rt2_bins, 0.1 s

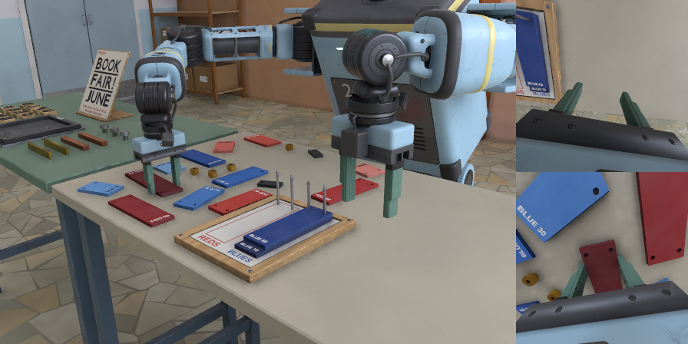R 549 -303 14, -1 -1 -100, 99 -16 0, 55. L 600 271 136, 1 0 -100, 18 98 0, 69. Base. Camera 1211 630 434, -68 -65 -33, -68 74 -5

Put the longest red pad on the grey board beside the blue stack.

0 128 133 140 128 128 135 162 128 128 128 128 128 128 95 128 128 128
